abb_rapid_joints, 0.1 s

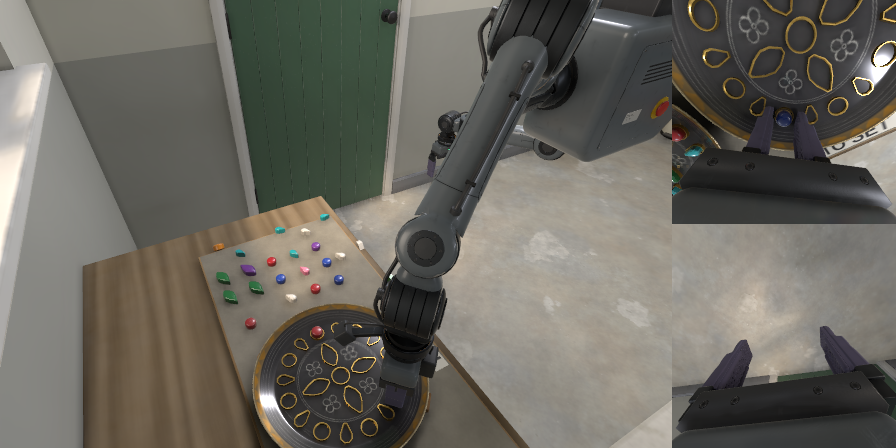R joints 21 -7 -18 66 1 -88 18, 528 -81 577, 0 0 -100, 0 100 0, 94. L joints 43 140 -134 90 -11 34 -85, -241 692 814, 1 0 -100, 69 -72 0, 30. Torso joints 291. Base. Camera -474 922 1410, 68 -36 -64, -47 -88 -1
T_ROB_R: MoveAbsJ [20.9,-7.0,-17.5,65.6,1.0,-87.6,17.8], vmax, fine, tool0;
T_ROB_R: g_MoveTo 94.0;
T_ROB_L: MoveAbsJ [43.2,140.1,-133.9,89.8,-11.4,34.4,-85.2], vmax, fine, tool0;
T_ROB_L: g_MoveTo 30.2;
Set_torso [291.5];
Set_base [0.0,0.0,0.0];

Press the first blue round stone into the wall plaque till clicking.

T_ROB_L: MoveAbsJ [42.6,140.5,-133.6,90.0,-11.4,34.7,-85.2], vmax, fine, tool0;
Set_base [0.1,0.0,0.0];
